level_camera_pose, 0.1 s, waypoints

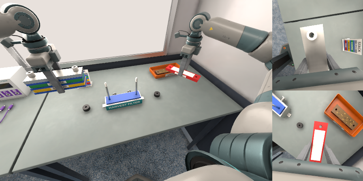R 284 360 550, 1 100 0, 66 0 76, 54. L -338 320 371, 0 100 0, -26 0 97, 59. Base. Head -26 43. Camera 518, 0 69 73, 100 0 0
R571590387501600500566500576054 L415580343500600500474500597059 B500500500 E500500

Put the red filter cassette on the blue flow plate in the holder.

R553583382500600500545500590044 L415578343500600500474500596048 B500499500
